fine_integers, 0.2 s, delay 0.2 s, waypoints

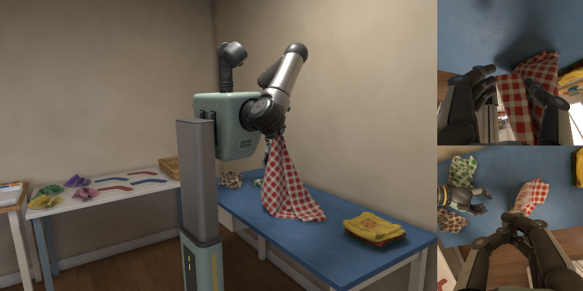R 471 127 1284, 22 0 -98, -20 -98 -4, 0, tips 0 2 140, 23 -6 141, 0 16 150, -23 -5 141. L 542 248 1041, -29 -43 -85, 55 -80 22, 50, tips 0 34 145, 23 -33 147, 0 -33 147, -23 -33 147. Base. Camera -630 -1045 1559, 51 84 -21, 85 -53 -5
47056,12747,128411,-30868,3146,-3403,0,0,193,14026,2303,-552,14086,0,1601,14951,-2303,-513,14143,54197,24800,104125,26243,7365,-5788,4975,0,3440,14494,2303,-3287,14674,0,-3304,14658,-2303,-3294,14665,0,0,0

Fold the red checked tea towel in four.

47071,12666,128422,-30864,3147,-3398,0,0,1373,13256,2303,-575,14070,0,-748,14011,-2303,-485,14082,54409,20251,102117,27165,3765,-6772,5022,0,3451,14483,2303,-3235,14669,0,-3248,14651,-2303,-3253,14660,13,-52,-4
